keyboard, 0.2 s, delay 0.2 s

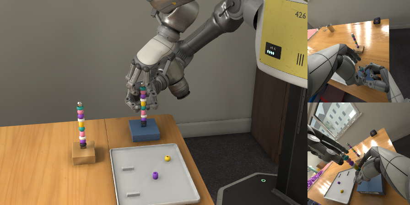R -30 533 1112, 12 28 -95, -99 0 -13, 3, tips 17 37 122, 19 64 124, 7 49 67, -11 46 60. L -30 454 1115, -9 96 28, 68 -15 72, 60, tips 12 -13 134, 25 -89 136, 7 -89 136, -11 -43 72. Base. Camera 617, 0 42 91, 100 0 0

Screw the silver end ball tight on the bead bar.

R> x3 thumb 0 0 -1 L> r2 i1 q21 l4 x30 thumb 0 -6 0 index 0 7 0 middle 0 7 0
